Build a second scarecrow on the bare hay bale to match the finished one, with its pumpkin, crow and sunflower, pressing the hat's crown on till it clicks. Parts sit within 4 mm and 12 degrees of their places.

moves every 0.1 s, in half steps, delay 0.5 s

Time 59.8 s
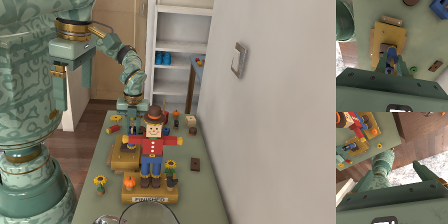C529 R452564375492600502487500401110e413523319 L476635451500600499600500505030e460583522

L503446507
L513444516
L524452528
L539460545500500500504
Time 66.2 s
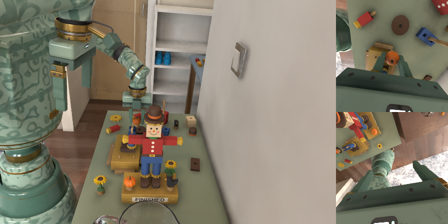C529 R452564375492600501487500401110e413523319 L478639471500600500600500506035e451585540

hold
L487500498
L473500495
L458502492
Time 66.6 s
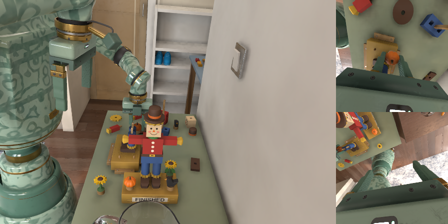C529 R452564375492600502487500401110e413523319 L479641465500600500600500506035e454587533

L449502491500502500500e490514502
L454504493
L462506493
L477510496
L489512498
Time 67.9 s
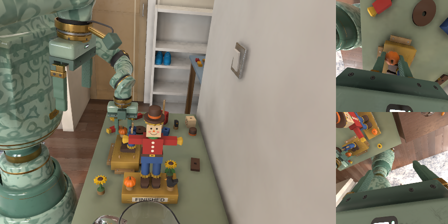C529 R452564375492600502487500401110e413523319 L466645463500600500600500505035e450592533

L500500500
hold
hold
hold
L500500500500500500511
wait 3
L498494500
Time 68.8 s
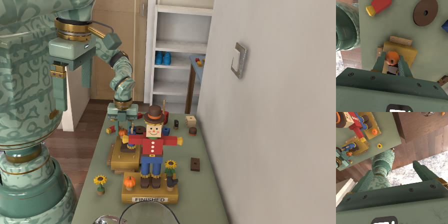C529 R452564375492600502487500401110e413523319 L466647463500600500600500505035e450593533

L498482500
L500466502
L503446504
L509438504
L524446508
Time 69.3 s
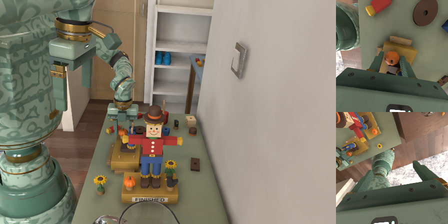C529 R452564375492600502487500401110e413523319 L466647463500600500600500505046e450593533

L534462510
L532478510
L524490510
L522494508
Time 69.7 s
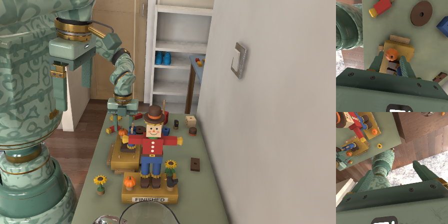C529 R452564375492600502487500401110e413523319 L466639463501600500600499505046e452588534

L531496512500500500497
L555496522502500500500
L582498533506498499489e504496497
L604500545510496500500
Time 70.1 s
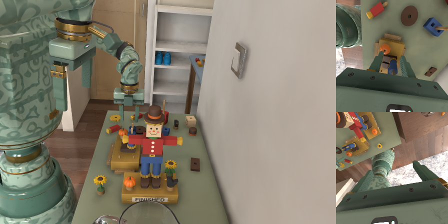C529 R452564375492600502487500401110e413523319 L472631465500600500600500505046e456582535

L616502553512496500494
L623504556514494499500
L619508559514494499500
L611510560510498498500
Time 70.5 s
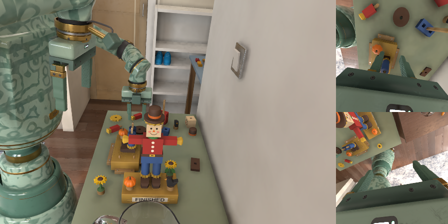C529 R452564375492600502487500401110e413523319 L483630469500600501600500505032e457580535

L595514559506500497500
L565518553504500497500
L535518542
L508516531
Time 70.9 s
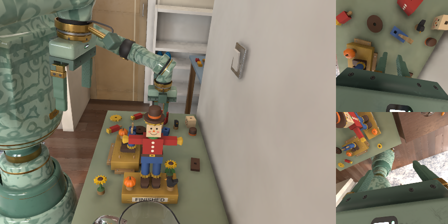C529 R452564375492600501487500401110e413523319 L505630479498600509600501508026e460578530

L494514522
L490512514
L487516515
L480530522
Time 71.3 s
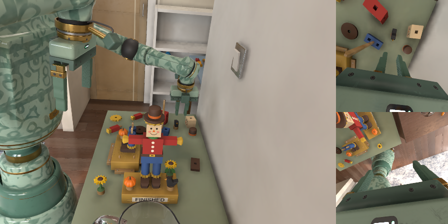C529 R452564375492600501487500401110e413523319 L524634492497599513600501510026e464575521

L478538525
L483538519
L492528512
L497514505
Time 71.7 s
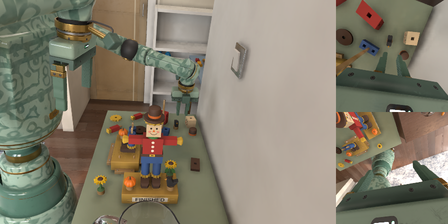C529 R452564375492600502487500401110e413523319 L525637497498599514600500510026e463577524

hold
hold
L500506500500496500500
L500516502500494500500
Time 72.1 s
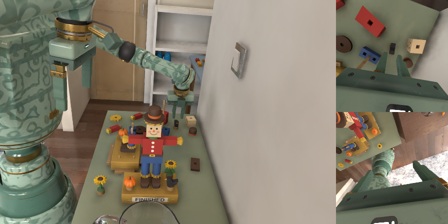C529 R452564376492600502487500401110e413523319 L521644501499599514600500510026e459580529

L501528504500494500500
L499536506500496500500
L499532504500498498500
L498522502500498498484
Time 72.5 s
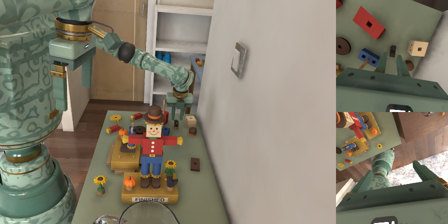C529 R452564375492600502487500401110e413523319 L521647502499599514599500510026e459581529

L498510502
hold
hold
L500498500
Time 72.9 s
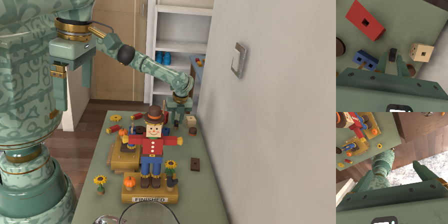C529 R452564375492600502487500401110e413523319 L521654503498599514599500514026e458584526

L500486500500500500494
L500470500500502500500
L502454498500506500500
L505444493500510500500
L512438488500520500500
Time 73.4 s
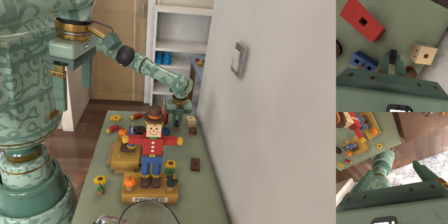C529 R452564375492600502487500401110e413523319 L521655503498599514599500515015e458584526

L519436480500530500500
L519430470500540500500
L511426463500548502500
L496428458500554500500
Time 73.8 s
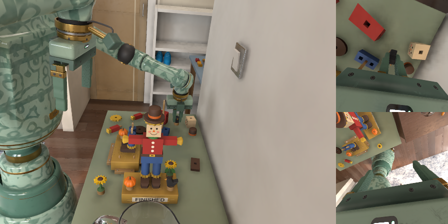C529 R452564375492600502487500401110e413523319 L521648503499599514599499511015e459582528

L481434453500558500500
L464448452502560500500
L450462452500562500500
L440474454500564502500
